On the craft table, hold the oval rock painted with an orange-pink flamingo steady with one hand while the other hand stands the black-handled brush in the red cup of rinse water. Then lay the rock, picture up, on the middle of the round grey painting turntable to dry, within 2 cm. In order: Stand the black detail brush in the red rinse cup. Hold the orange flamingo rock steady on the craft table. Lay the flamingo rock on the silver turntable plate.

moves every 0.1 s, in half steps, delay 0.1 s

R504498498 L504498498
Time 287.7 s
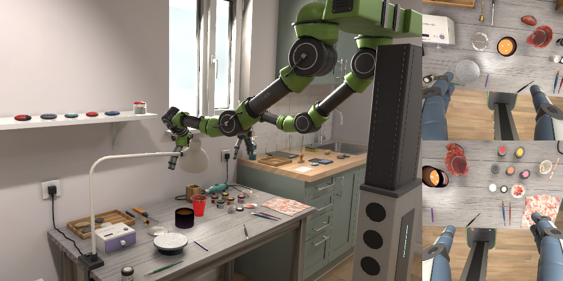C510 R544595707499600501563500578126t500425646i512574647m488574647e615544656 L470595647500600500572500569126t500575645i512426647m488426647e524536578

hold
hold
R501498498
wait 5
Rt500501500i500499500m500499500 L503494499t500499500i500501500m500501500
R504498493500502500500t500509500i500491500m500491500 L504484505503506507500t500491500i500509500m500509500
R503498488500504500500t500512500i500488500m500488500 L508470514507512511500t500488500i500512500m500512500
R503498483500506500500t500511500i500489500m500489500 L513456522511520521500t500489500i500511500m500511500
R503496483500506500500t500510499i500490499m500490499 L517444529516528528500t500489500i500511500m500511500
R503496483500506500500t500511500i500489500m500489500 L517436534519536535500t500489500i500511500m500511500
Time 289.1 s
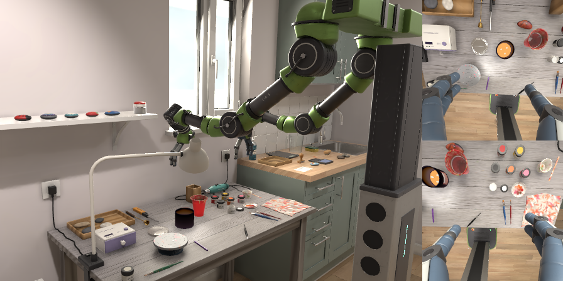C510 R544595705499600501565500576106t500438646i512561647m488561647e616546655 L471589650491599506578503563107t500563646i512439647m488439647e528540578

R502498485500506500500t500511500i500489500m500489500 L519432535521540539500t500489500i500511500m500511500
R503500483500506500500t500512500i500488500m500488500 L518434536520544540500t500489500i500511500m500511500
R503498483500506500500t500511497i500489496m500489496 L515438533519544542500t500489500i500511500m500511500
R503496480500510500500t500511492i500489491m500489491 L514442532519546542500t500489500i500511500m500511500
R502496478499512502500t500513486i500487485m500487485 L513444529519546542500t500490500i500510500m500510500
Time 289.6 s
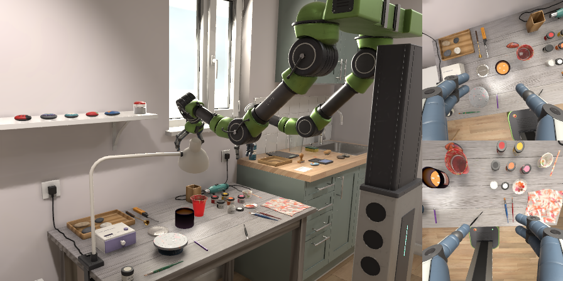C510 R544594702499600501568500573071t500455644i512543645m488543645e617549652 L473575659467590527590522537073t500546646i512455647m488455647e535546578

R503498476499514502500t500512487i500488488m500488488 L514446527519546542500t500492499i500506499m500506499
R504496474500514500500t500511491i500489492m500489492 L513448524516546543500t500498500i500502500m500502500
R502498473500514500500t500510496i500490497m500490497 L511452523514546542500t500492498i500507499m500507499
R501498475500514500500t500509499i500489499m500489499 L510454525514546542500t500482496i500514498m500514498
R501498475498514499500t500506500i500495500m500495500 L510454525513546543500t500500501i500501500m500501500
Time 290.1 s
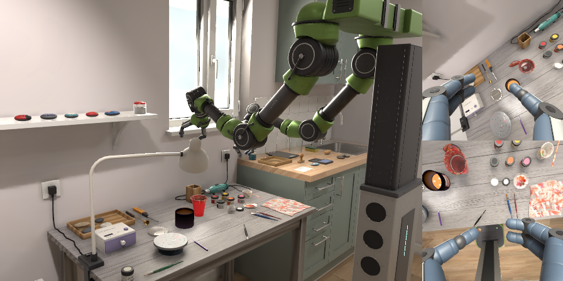C510 R544594696499600500576500565035t500473630i512525631m488525631e620553647 L475563666455572553587548509052t500535645i512465646m488465646e540549576

R503498476498514499500t500505500i500495500m500495500 L510454525513546543500t500506502
R503496476500516500500t500502499i500498500m500498500 L509454524511546544500t500510502
R504498474500518500500t500508496i500494498m500494498 L507454523509546543500
R502496473500518500500t500503498i500498499m500498499 L507454523509548543500
R502498473500518500500t500507497i500495498m500495498 L507456523508548545500
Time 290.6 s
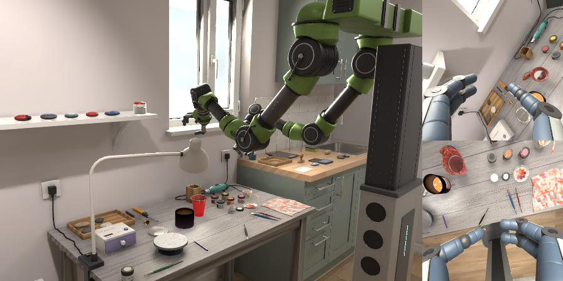C510 R544594691500600500583500556019t500481628i512518630m488518630e622556643 L477553672457551574566574486055t500537646i512465646m488465646e541550576

R501498475500516500500t500498502i500501501m500501501 L507456523506546544500
R503498476498516499500 L507456523505546545500
R504498474497518501500 L507456523505546545500
R504498474499518502500t500499501 L507456523503546544500
R502498473500518500500 L507454523502546546500
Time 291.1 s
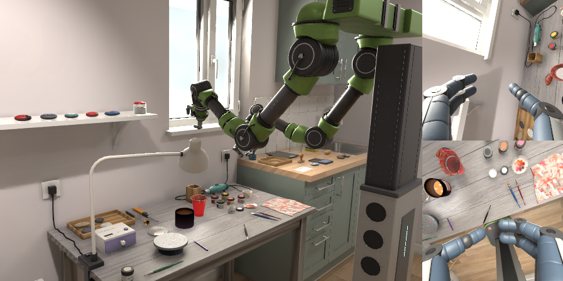C510 R545594686500600499590501544020t500481629i512518630m488518630e625559638 L478543678473535589529592472055t500537646i512465646m488465646e539549577

R501498475500518500500 L507454523501546545500
R501496475500518500500 L509454524500546547500
R503498476500518500500 L506454525498546546500
R504498474498516499500 L508454526497544547500
R504498474498516499500 L507452527497544547500
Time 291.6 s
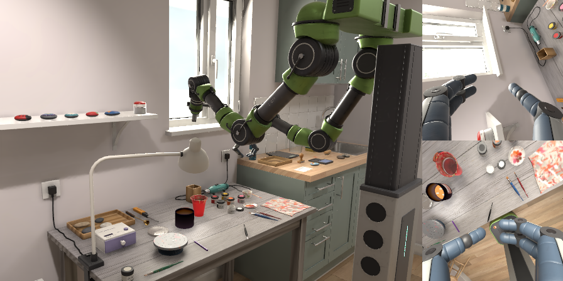C510 R545593681500600499595501531020t500481629i512518630m488518630e627562634 L480533684495530595484594470055t500537646i512465646m488465646e535543582

R504498474500516500500 L509452527495544546500
R503496476500516500500 L508448526494544548500
R503496476500514500500 L508448526494542548500
R503498476500514500500 L507448527491542549500
R503498476500514500500 L508446529491542549500
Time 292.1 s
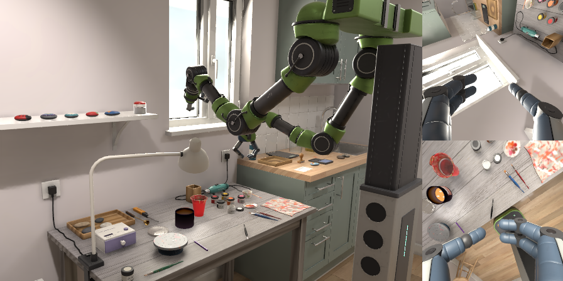C510 R545593675500600498598501520020t500481629i512518630m488518630e629564630 L482522691515536592443579479055t500537646i512465646m488465646e531533588

R501498475500514500500 L509444531490540548500
R503498476500514500500 L511442532489540549500
R503498476499512502500 L512440533488538551500
R504496479500510500500 L512438533488538551500
R503498480500508500500 L513436536486538550500
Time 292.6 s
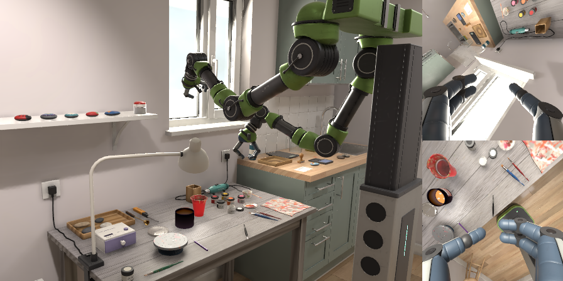C510 R545593670499600498600501509020t500481629i512518630m488518630e632565627 L483510698527552581414550496055t500537646i512465646m488465646e529519598

R503498483500508500500 L514430539486536550500
R502498485 L513428541485534552500
R502498485500506500500 L514426542485532547500
R502498485 L514430539486528543500
R502498485500506500500 L514440532489520533500
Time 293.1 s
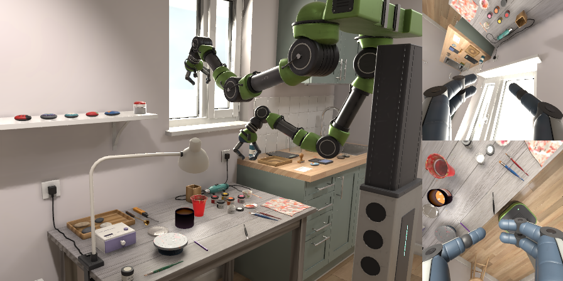C510 R545593667499600498600501504020t500481629i512518630m488518630e633566625 L486496707524570567403516518055t500537646i512465646m488465646e530499607

R501498487 L513454522493514524500
R502498489 L507472511
L503486502499502506500
L501496498
hold
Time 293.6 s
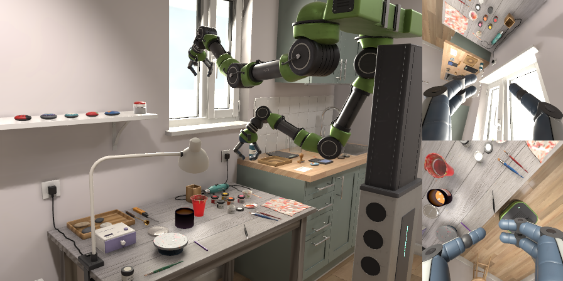C510 R545593665499600498600501502020t500481629i512518630m488518630e633566624 L487488711519577561404504526055t500537646i512465646m488465646e532492610

hold
hold
hold
R504498498 L505498496
L504496493
R502498497
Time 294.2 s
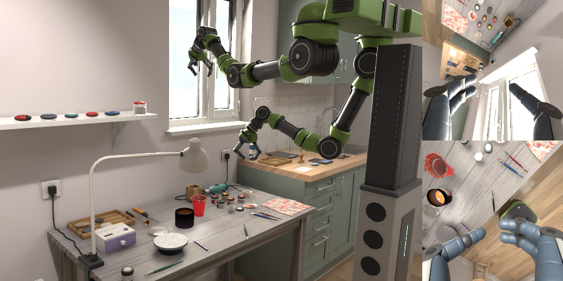C510 R546593665499600498600501502020t500481629i512518630m488518630e633566624 L487489711519577561403503526055t500537646i512465646m488465646e532492610

R502498497
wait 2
L504498498
L504500498
R501504498e495504504 L504504498e498500499
R501512498e495512504 L502512497e498510499
R501522498e495524504 L502522497e498518499
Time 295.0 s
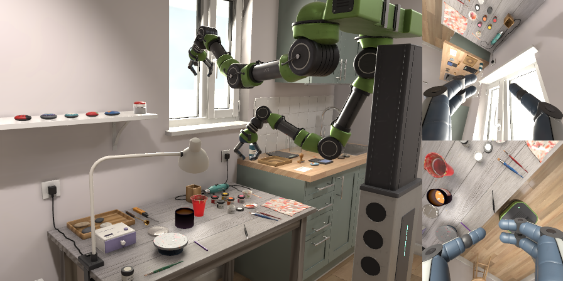C510 R546593665499600498600501502020t500481629i512518630m488518630e633567624 L487489711519577561403503526055t500537646i512465646m488465646e532493610

R501532498e495532504 L502532497e498528499
R501542498e496540502 L502542497e498538499
R501550498e499546502 L502550497e498546499
R502560497e499550502 L502558497e498552499
R502558497e499550502 L502556497e498552499
